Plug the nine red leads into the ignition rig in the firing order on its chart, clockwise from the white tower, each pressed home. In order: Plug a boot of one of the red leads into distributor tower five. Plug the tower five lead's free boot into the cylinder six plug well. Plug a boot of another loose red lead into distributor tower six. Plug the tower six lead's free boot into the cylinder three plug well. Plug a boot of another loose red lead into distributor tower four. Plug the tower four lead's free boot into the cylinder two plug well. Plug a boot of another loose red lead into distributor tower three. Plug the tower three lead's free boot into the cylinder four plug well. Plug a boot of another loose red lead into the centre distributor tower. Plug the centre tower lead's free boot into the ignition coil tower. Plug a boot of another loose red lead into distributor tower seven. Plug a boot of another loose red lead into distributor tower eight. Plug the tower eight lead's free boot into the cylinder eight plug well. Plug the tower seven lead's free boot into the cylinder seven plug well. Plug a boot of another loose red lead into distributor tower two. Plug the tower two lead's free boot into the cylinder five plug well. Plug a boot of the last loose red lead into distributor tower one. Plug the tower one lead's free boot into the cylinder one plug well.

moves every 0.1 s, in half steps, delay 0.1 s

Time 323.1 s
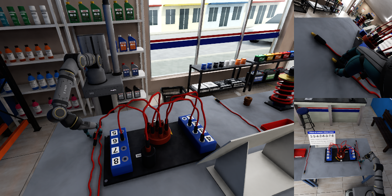C529 R425632388502599510597496523027t513520604i518559605m504560605e400547441

Rt500499500
Rm500500501
hold
R500500502t501498501
Rt501501501i500499501m500497500
R500500500t500504501i500497501m500495500
R500500500t501505500i500496500m500494500
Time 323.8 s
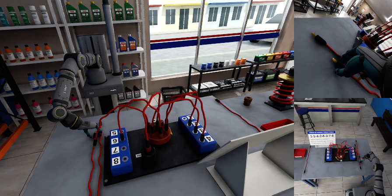C529 R425632389502599510597496523026t512520605i518559605m504558605e400546442

Rt501506500i500494500m500495500
Rt500507500i500494500m500495500
Ri500494500m500494500
Rt500506500i500494500
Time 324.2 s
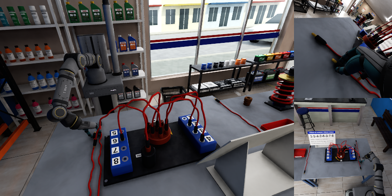C529 R425632389502599510597496523014t513525605i518552606m504552606e400546442

Rt501510497i499494498m500497498
Rt502519493i499490496m500495497
Rt502521492i499489495
Rt502519492
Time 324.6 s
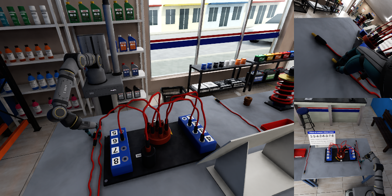C529 R425632389502599511597496523011t513527605i518550606m504551605e400546442

Rt502522491i499486494m500493497
Rt502523490m500492496
Ri499485493
hold
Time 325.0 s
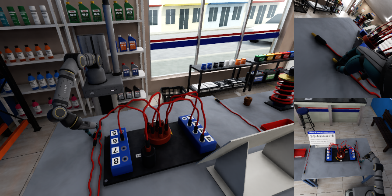C529 R425632389502599511597496523010t513528604i517550605m503550605e400547442

hold
R500474500501500490500
R500448500500500478500
R502426502499500468500
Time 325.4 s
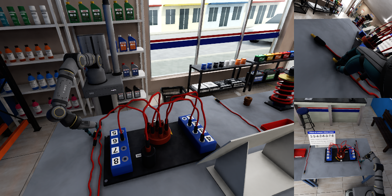C529 R425630389505599511597492523010t513528604i517550605m503550605e400546442

R506420505496502461500
R510420505495502457500
R510424505493502457500
R511430505491500457500
